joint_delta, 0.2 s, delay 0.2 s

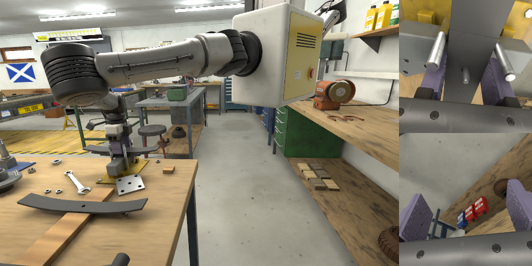R joints 20 125 -22 139 114 -68 31, 274 -416 336, 0 0 -100, 0 -100 0, 94. L joints 64 79 -86 115 76 -73 76, 395 433 102, 0 0 -100, 63 -78 1, 45. Torso joints 441. Base. Camera -347 710 383, 70 -65 -30, -69 -72 -4

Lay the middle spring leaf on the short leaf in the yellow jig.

L499499500499500500499511
